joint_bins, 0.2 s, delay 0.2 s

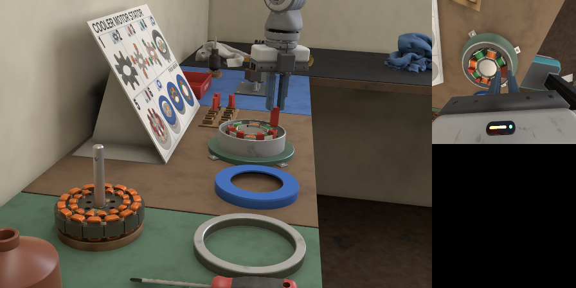R joints 34 31 112 0 37 41, 468 -276 103, 0 -1 -100, -96 -27 0, 14. Torso joints 481. Camera 581 747 382, 1 -94 -34, -100 -2 5

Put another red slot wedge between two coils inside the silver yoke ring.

128 134 128 128 122 128 18 128
